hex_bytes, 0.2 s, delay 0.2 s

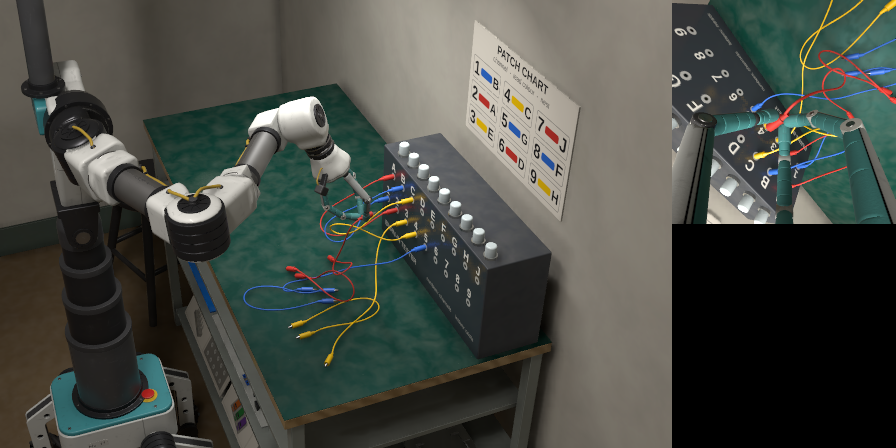R 52 1248 1732, 40 91 14, -69 20 69, 5, tips 0 -13 198, 2 5 196, -7 5 199. Base. Camera 1489, 0 59 81, 100 0 0

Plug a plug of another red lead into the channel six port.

862859A5585F8388ABFFF800800800800800800800800800800800800
